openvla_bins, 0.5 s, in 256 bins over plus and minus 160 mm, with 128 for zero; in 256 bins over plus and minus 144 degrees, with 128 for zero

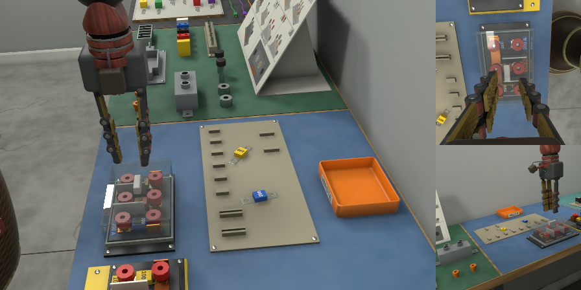R -144 8 772, 4 82 57, -100 7 -3, 32. Camera 583, -4 -82 -57

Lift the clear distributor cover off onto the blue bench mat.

132 161 149 128 128 128 62
